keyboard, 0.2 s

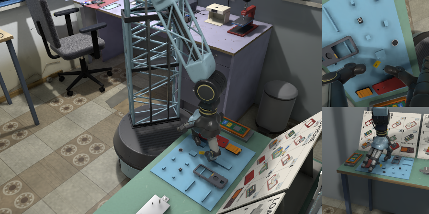R 153 769 741, 0 100 -1, -40 1 91, 45, tips 0 -35 158, 30 125 157, 0 33 160, -30 125 157. Camera 798, 0 61 79, 100 0 0

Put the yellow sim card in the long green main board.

> d1 f9
